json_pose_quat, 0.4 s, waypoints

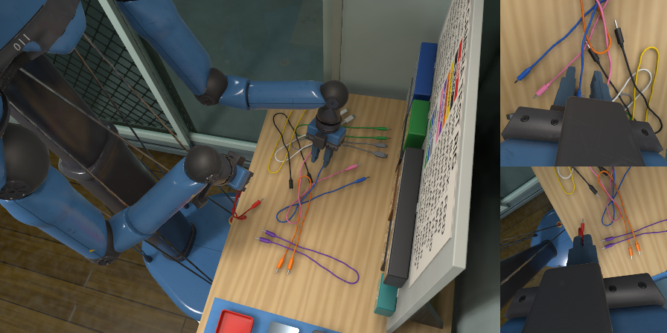R 308 21 238, 11 36 -93, 95 -30 0, 3. L 462 192 81, -8 -33 -94, -97 26 -1, 26. Base. Camera 599 -380 1156, -27 41 -87, 95 28 -16
{"right": {"position": [0.308, 0.021, 0.238], "rotation": [0.113, -0.791, -0.582, -0.152], "gripper": 0.003}, "left": {"position": [0.462, 0.192, 0.081], "rotation": [0.136, 0.598, -0.782, 0.108], "gripper": 0.026}, "base": [0.000, 0.000, 0.000]}

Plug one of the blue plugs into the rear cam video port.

{"right": {"position": [0.312, -0.084, 0.119], "rotation": [0.077, -0.837, -0.526, -0.128], "gripper": 0.000}, "left": {"position": [0.462, 0.192, 0.102], "rotation": [0.138, 0.598, -0.782, 0.107]}}
